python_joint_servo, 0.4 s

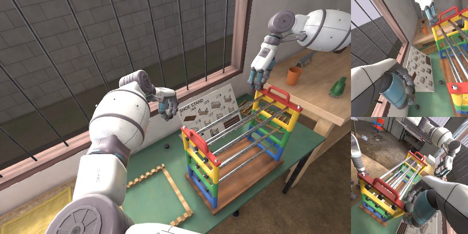R joints 90 51 -68 96 108 -83 -53, 663 -209 416, 2 -9 -100, -11 99 -9, 35, tips 22 30 153, 34 85 155, 9 86 155. L joints 99 49 -86 84 106 -59 -32, 786 215 383, 0 0 -100, -47 88 0, 23, tips 22 -35 153, 34 -78 154, 9 -79 155. Torso joints 542. Base. Camera 211 444 918, 68 -30 -67, -51 -85 -13
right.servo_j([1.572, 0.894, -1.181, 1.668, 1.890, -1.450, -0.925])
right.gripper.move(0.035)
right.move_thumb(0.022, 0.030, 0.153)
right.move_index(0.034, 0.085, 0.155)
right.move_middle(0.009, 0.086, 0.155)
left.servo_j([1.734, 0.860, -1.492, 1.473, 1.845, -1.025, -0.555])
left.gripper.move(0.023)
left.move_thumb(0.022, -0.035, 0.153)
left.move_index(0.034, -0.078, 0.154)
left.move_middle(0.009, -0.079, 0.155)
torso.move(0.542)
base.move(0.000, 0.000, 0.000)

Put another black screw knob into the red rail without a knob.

right.servo_j([1.594, 0.777, -1.196, 1.526, 1.983, -1.738, -1.411])
right.gripper.move(0.025)
right.move_thumb(0.022, 0.035, 0.153)
right.move_index(0.034, 0.080, 0.155)
right.move_middle(0.009, 0.080, 0.155)
left.servo_j([1.842, 0.951, -1.542, 1.688, 1.653, -0.992, -0.084])
left.gripper.move(0.008)
left.move_thumb(0.022, -0.046, 0.150)
left.move_index(0.033, -0.073, 0.153)
left.move_middle(0.008, -0.074, 0.153)
